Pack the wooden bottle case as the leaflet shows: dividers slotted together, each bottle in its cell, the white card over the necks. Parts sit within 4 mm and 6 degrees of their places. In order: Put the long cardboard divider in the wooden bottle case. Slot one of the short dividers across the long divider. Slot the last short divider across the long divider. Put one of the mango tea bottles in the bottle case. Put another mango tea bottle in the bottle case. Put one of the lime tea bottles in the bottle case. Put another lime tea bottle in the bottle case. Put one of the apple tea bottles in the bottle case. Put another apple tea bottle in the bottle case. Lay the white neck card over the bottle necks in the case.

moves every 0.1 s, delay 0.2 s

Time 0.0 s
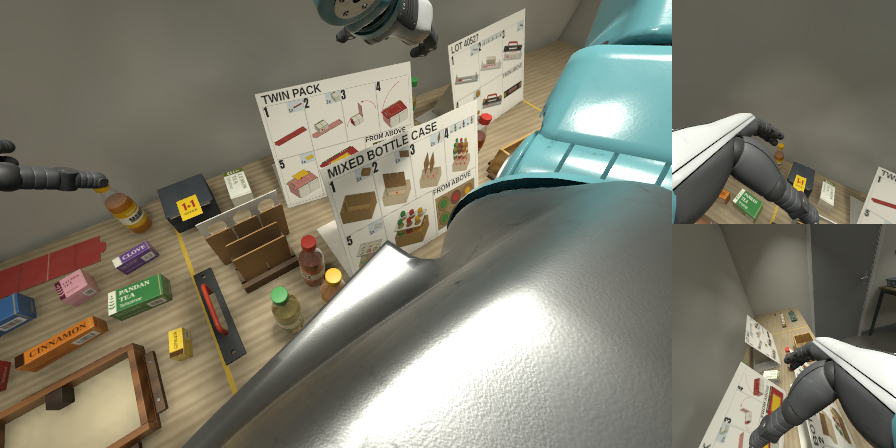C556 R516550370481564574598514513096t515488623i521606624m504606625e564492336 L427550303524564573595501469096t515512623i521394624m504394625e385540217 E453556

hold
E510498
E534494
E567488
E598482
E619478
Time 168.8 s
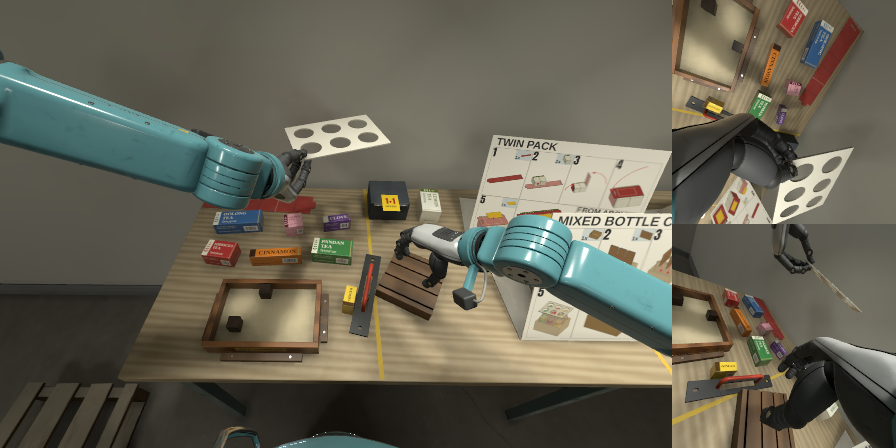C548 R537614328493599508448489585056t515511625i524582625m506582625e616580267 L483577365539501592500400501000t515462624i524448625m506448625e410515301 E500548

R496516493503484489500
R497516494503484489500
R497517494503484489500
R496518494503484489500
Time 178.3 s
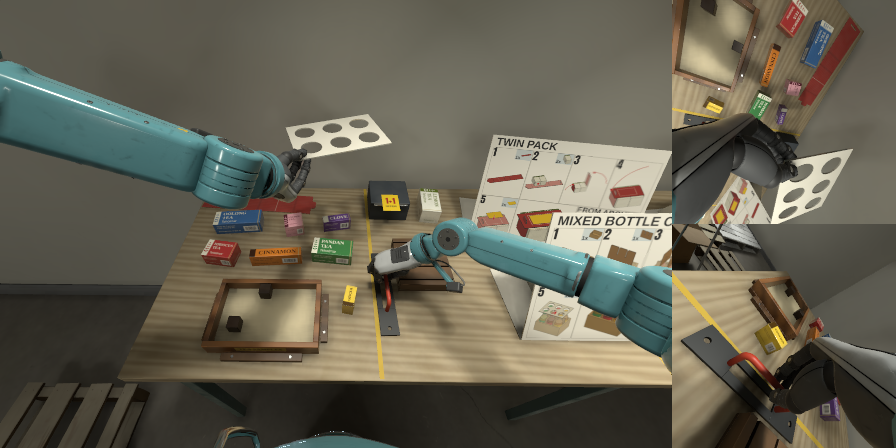C548 R530650346500597523400500501004t515536624i525554626m506557625e599578288 L483577365539501592500400501000t515462624i523448626m507448625e410515301 E500548

Rt501508498i499496499
Rt500503499i500499499m500499499
Rt500499500i500501500m500501500
Rt500499500i500501500m500501500
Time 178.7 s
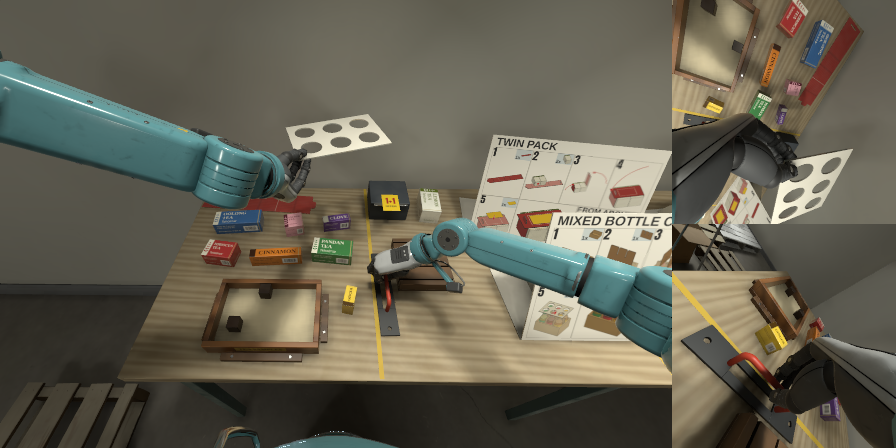C548 R530650346500597523400500502004t515536624i525554626m506557625e599578288 L483577365539501592500400501000t515462624i523448626m507448625e410515301 E500548

Rt500498500i500502500m500502500
Rt500498500i500502500m500503500
Rt500495500i500508500m500506500
Rt500490500i499514500m500510500
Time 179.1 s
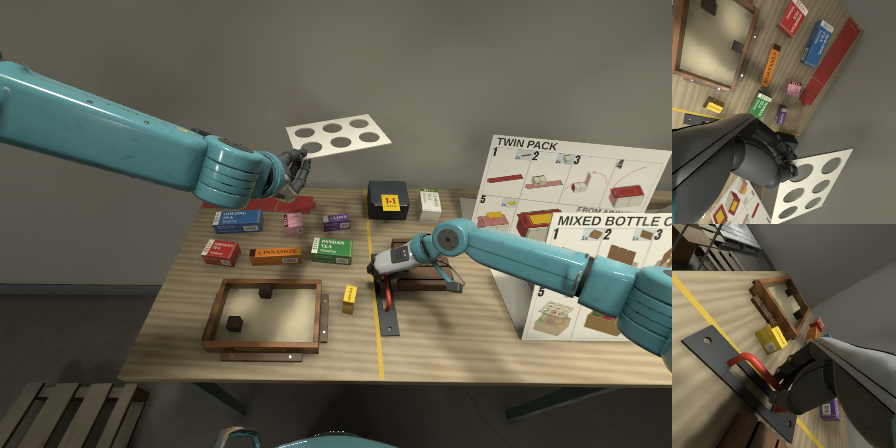C548 R530650346500597523400500502009t515534624i525556626m507559625e599578288 L483577365539501592500400501000t515462624i523448626m507448625e410515301 E500548

Rt500485500i499517499m500514500
Rt500490500
Ri500506500
hold
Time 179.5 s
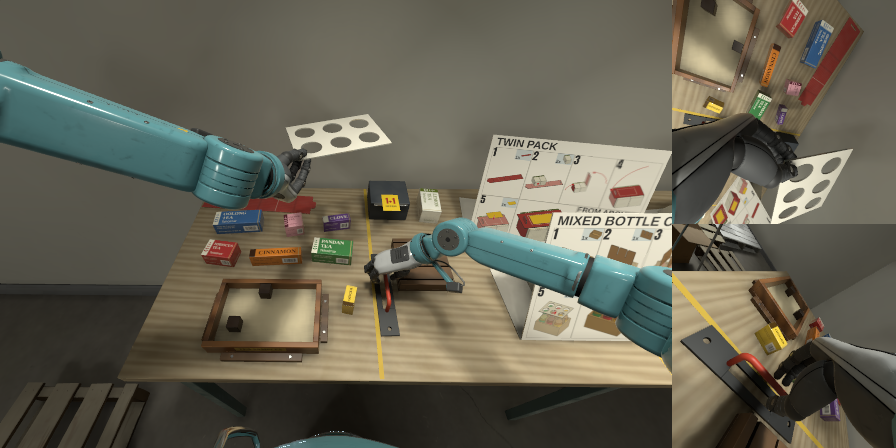C548 R530650346500597523400500502030t515524625i524569626m507569625e599578288 L483577365539501592500400501000t515462624i523448626m507448625e410515301 E500548

hold
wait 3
R500498500
R500489500
R500478500
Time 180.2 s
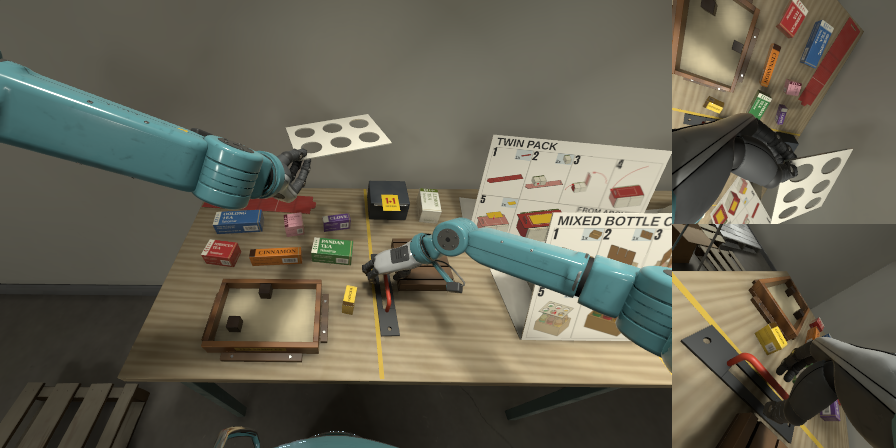C548 R530650346500597523400500501041t515519624i524575626m507575625e599577288 L483577365539501592500400501000t515462624i523448626m507448625e410515301 E500548

R501469500500501500500
R502465498500502500500
R506460496501505500500
R511456493501509500500e524476492
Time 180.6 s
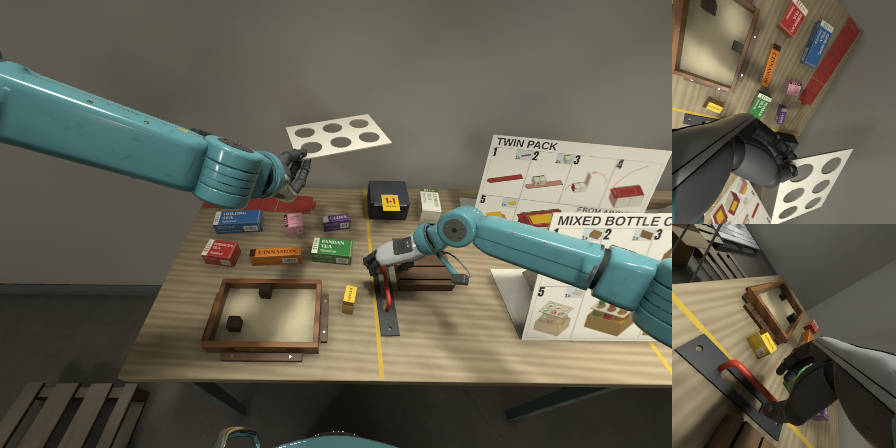C548 R530638345501597523400500503041t515519625i524575626m507575625e603572288 L483577365539501592500400501000t515462624i523448626m507448625e410515301 E500548

R514452491502512500500e526474488
R516452489503513501500e525476485
R516452488503513501500
R516452489502514500500
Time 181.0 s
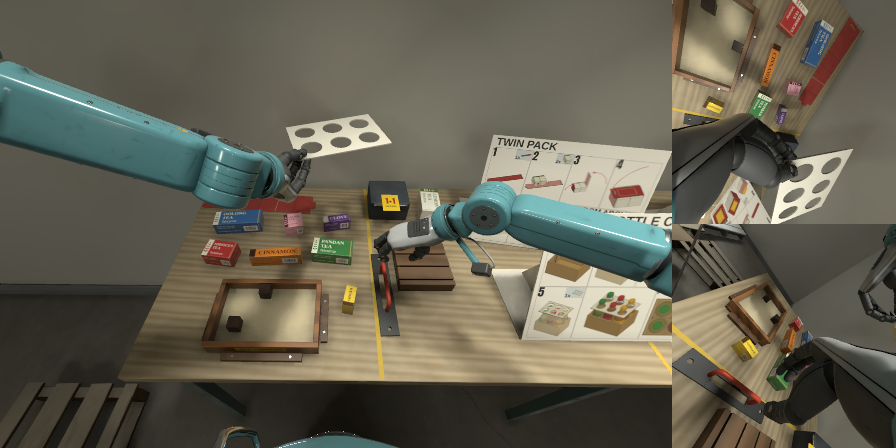C548 R535622343504597525401500516041t515519625i524575626m507575625e611565286 L483577365539501592500400501000t515462624i523448626m507448625e410515301 E500548

R516451489502514500500
R516452489502514501500
R516452489502513501500
R516452489502513500500
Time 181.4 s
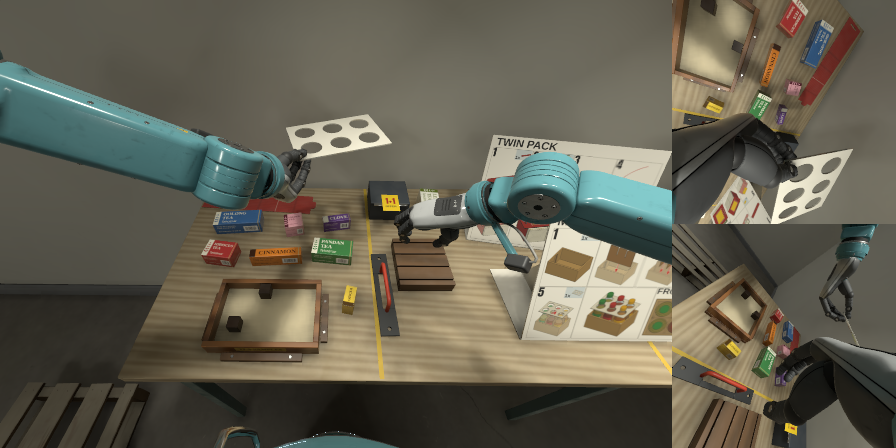C548 R542601338508596528406498535041t515519625i524575626m507575625e620556279 L483577365539501592500400501000t515462624i523448626m507448625e410515301 E500548

R515452489503514500500
R515454490503513500500
R513461492502511500500
R510471494501508500500
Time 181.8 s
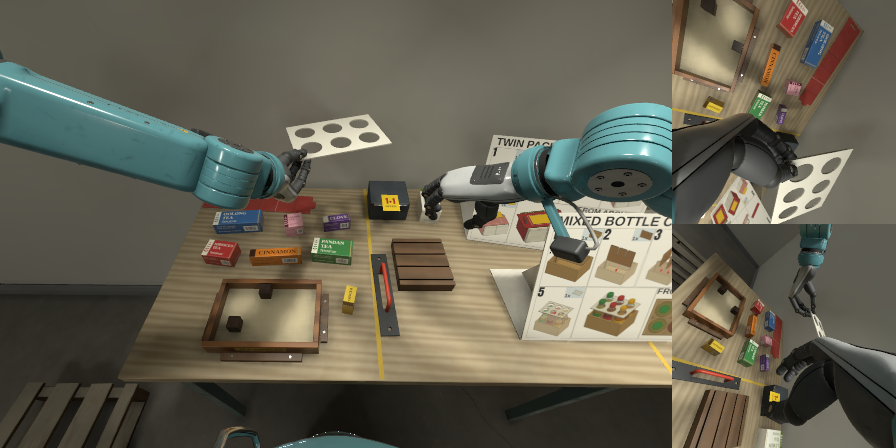C548 R548581333513594530415495552041t515519625i524575626m507575625e625548273 L483577365539501592500400501000t515462624i523448626m507448625e410515301 E500548

R505484496
R502494499500502500500
hold
hold
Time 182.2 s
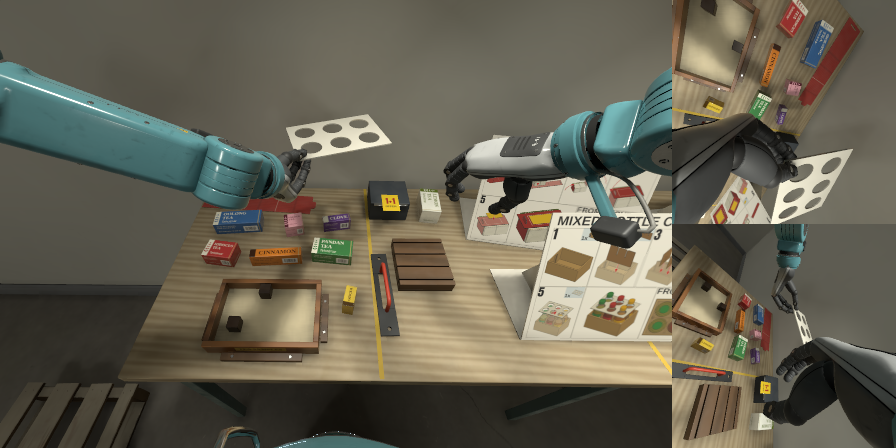C548 R552571331516594530420494560041t515519625i524575626m507575625e626544271 L483577365539501592500400501000t515462624i523448626m507448625e410515301 E500548

hold
Lt500490496i500504498 B500499500
B499495500
B499489500
B498484500
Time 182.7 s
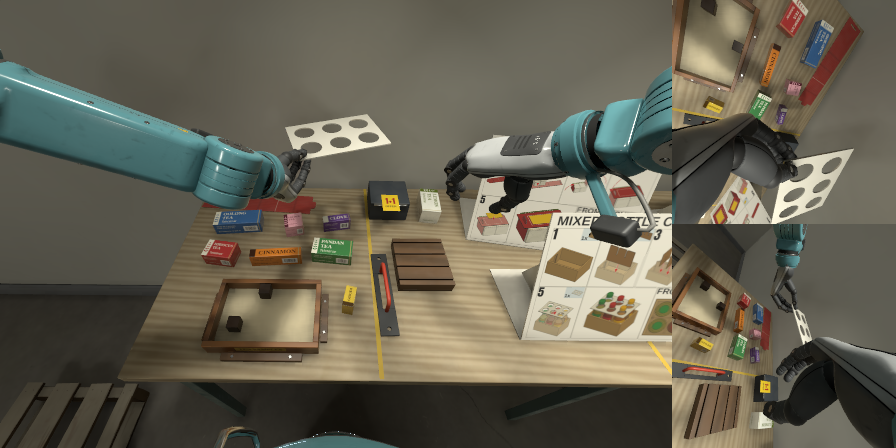C548 R552571331516594530421494561041t515519625i524575626m507575625e626544271 L483577365539501592500400501000t515461624i524448625m507448625e410515301 E500548

B498478500
B497473500
B496468500
B496463499
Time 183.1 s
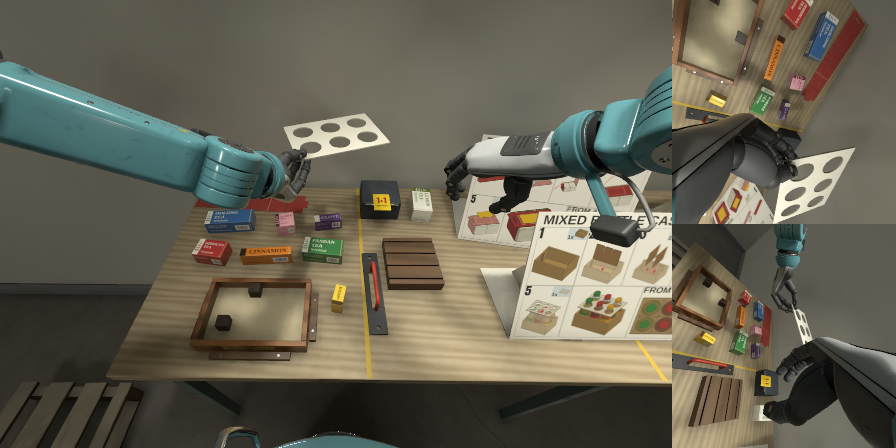C548 R552571331516594530421494561041t515519625i524575626m507575625e627544271 L483577365539501592500400501000t515461624i524448625m507448625e411515301 E500548

B496458499
B495454500
B494450500
R500500499 B494446500
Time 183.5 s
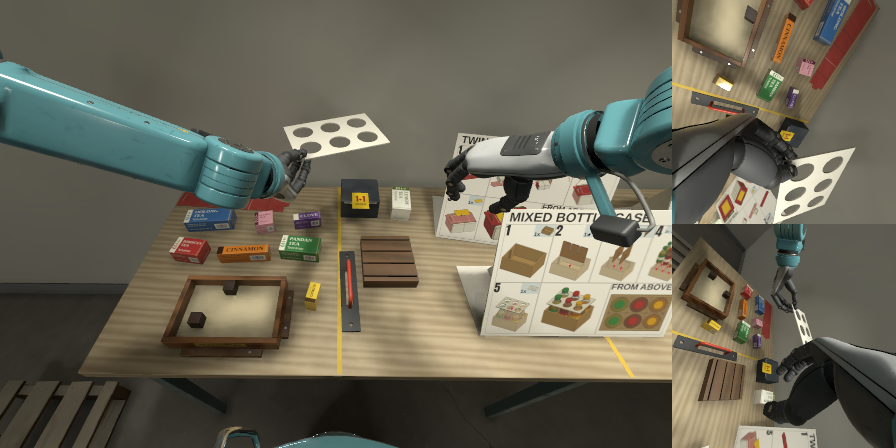C548 R552571331516594530421494561041t515519625i524575626m507575625e624544271 L483577365539501592500400501000t515461624i524448625m507448625e408515301 E500548

B494442500
B493439499
B493436499
B493434500
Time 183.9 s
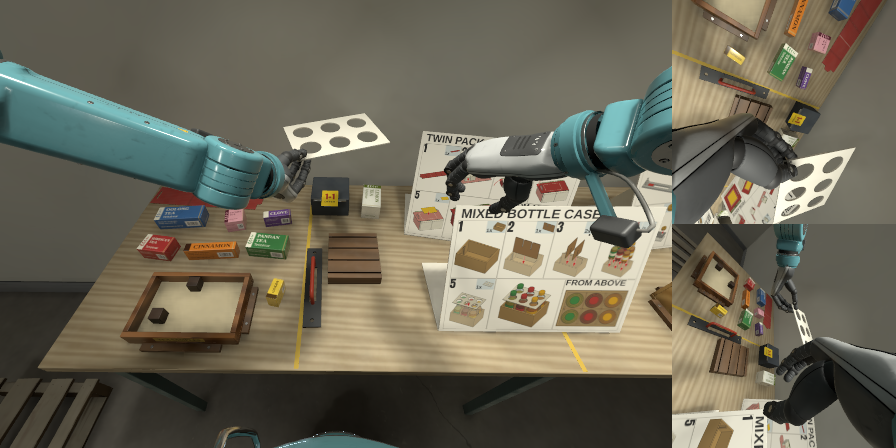C548 R552571331516594530421494561041t515519625i524575626m507575625e623544271 L483577365539501592500400501000t515461624i524448625m507448625e407515301 E500548

B492431500
B492429499
B492428499
B492428500
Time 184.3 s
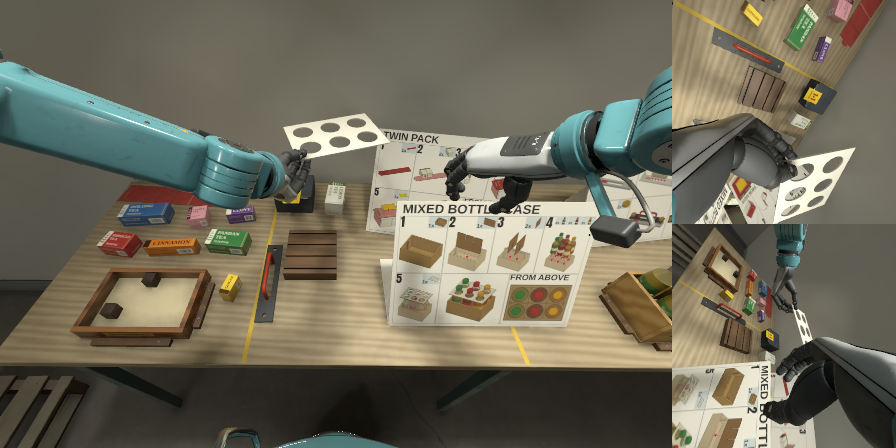C548 R552571331516594530421494561041t515519625i524575626m507575625e627544271 L483577365539501592500400501000t515461624i524448625m507448625e410515301 E500548

B492427500
B492426499
B492427499
B492428500
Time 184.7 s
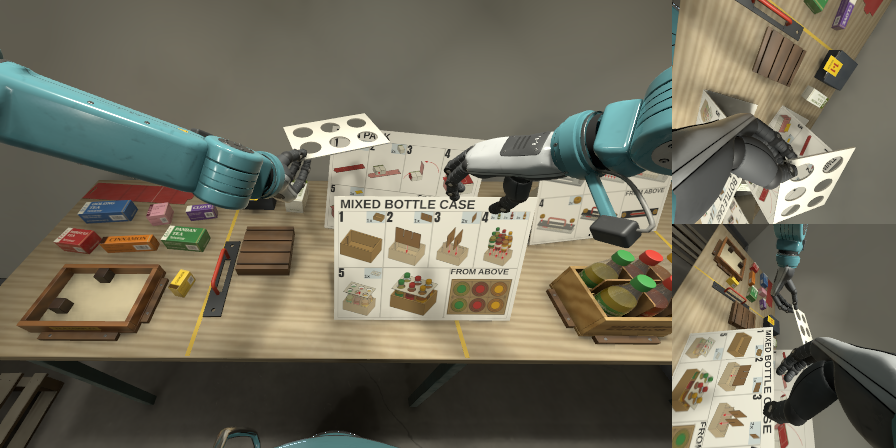C548 R552571331516594530421494560041t515519625i524575626m507575625e623544271 L483577365539501592500400501000t515461624i524448625m507448625e406515301 E500548

B492429500
B492430499
B492432499
B493434500
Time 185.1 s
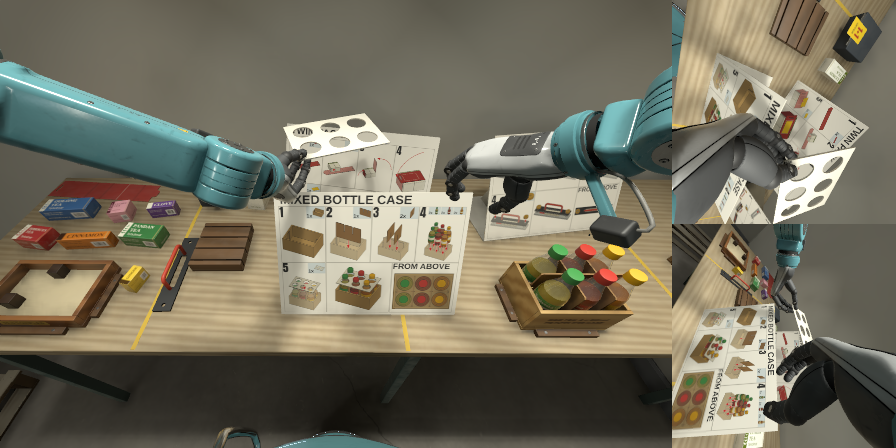C548 R552571331516594530421494560041t515519625i524575626m507575625e623544271 L483577365539501592500400501000t515461624i524448625m507448625e406515301 E500548

B493437500
B493441500
B494444499
B494448499
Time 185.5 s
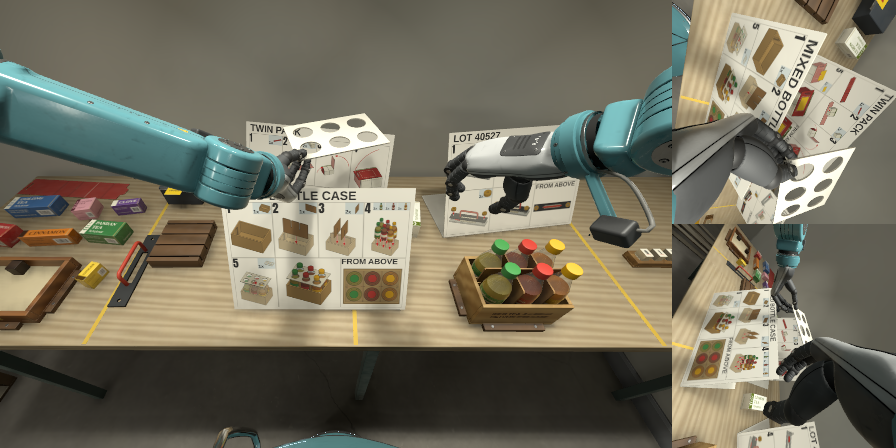C548 R552571331516594530421494560041t515519625i524575626m507575625e623544271 L483577365539501592500400501000t515461624i524448625m507448625e407515301 E500548

B495451500
B495456500
B496460500
B496465500
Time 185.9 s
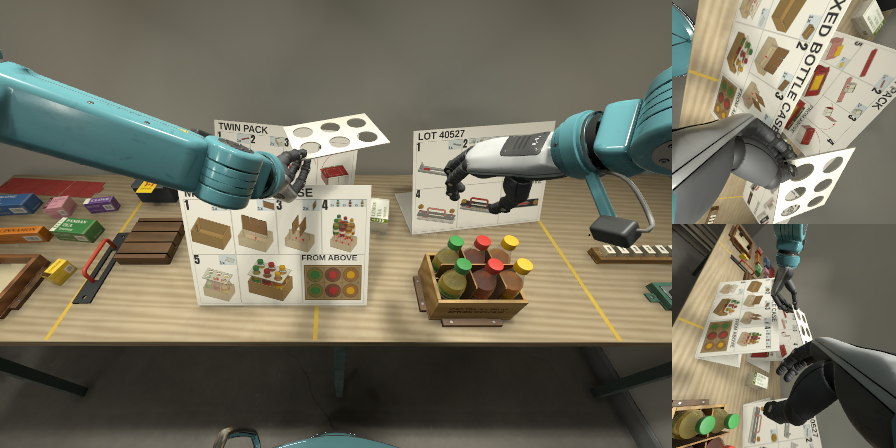C548 R552571331516594530421494560041t515519625i524575626m507575625e626544271 L483577365539501592500400501000t515461624i524448625m507448625e410515301 E500548

B497470500
B497476499
B498481499
B498486500
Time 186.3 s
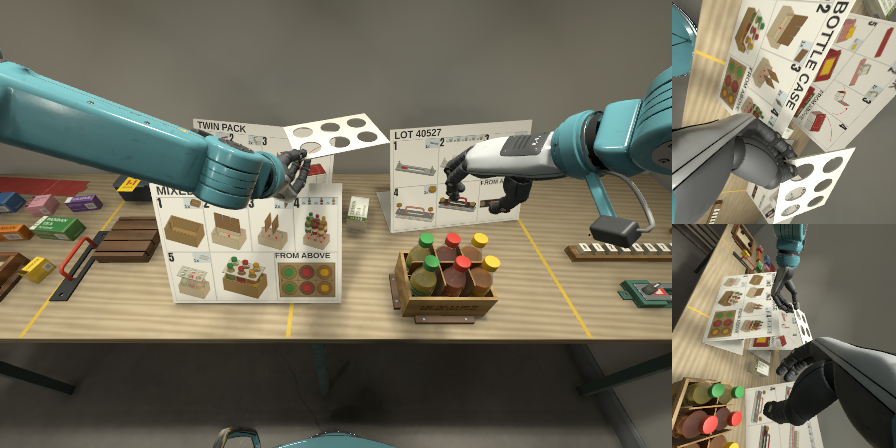C548 R552571331516594530421494560041t515519625i524575626m507575625e626544271 L483577365539501592500400501000t515461624i524448625m507448625e410515301 E500548

B499492501
Lt501490497i499503499
hold
hold
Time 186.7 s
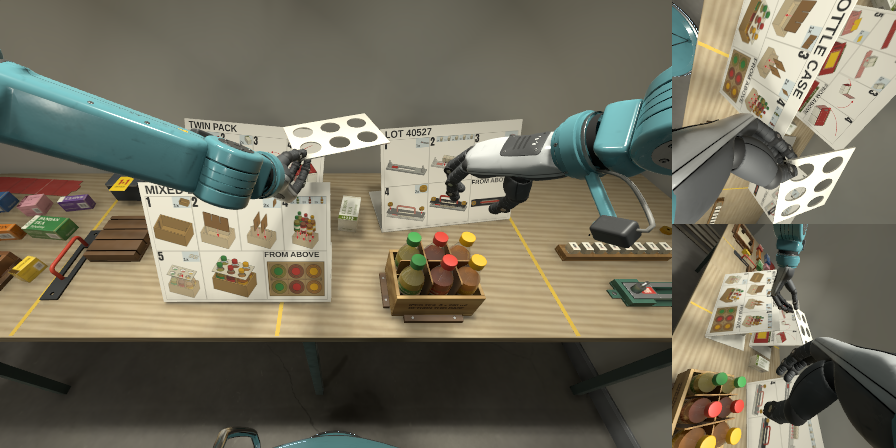C548 R552571331516594530421494560041t515519625i524575626m507575625e626544271 L483577365539501592500400501000t515461624i524448625m507448625e410515301 E500548

hold
hold
hold
hold
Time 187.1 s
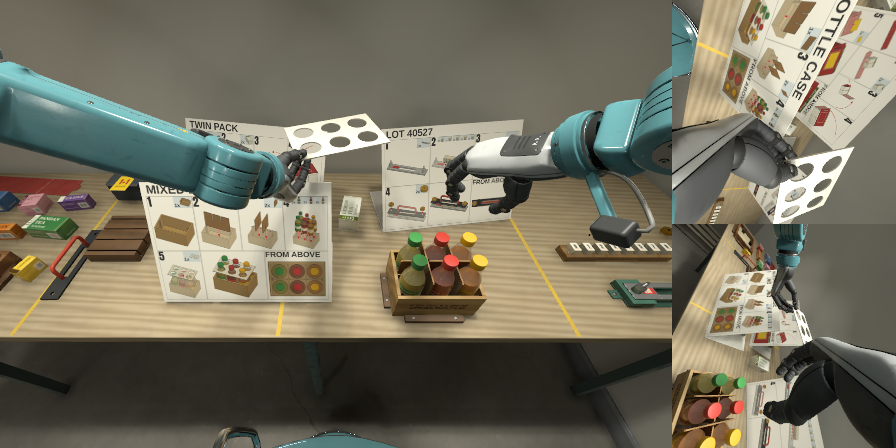C548 R552571331516594530421494561041t515519625i524575626m507575625e626544271 L483577365539501592500400501000t515461624i524447625m507448625e410515301 E500548

L511507492500502500500
L523514484500504500500
L532519478500506500500
L535521476500506500500
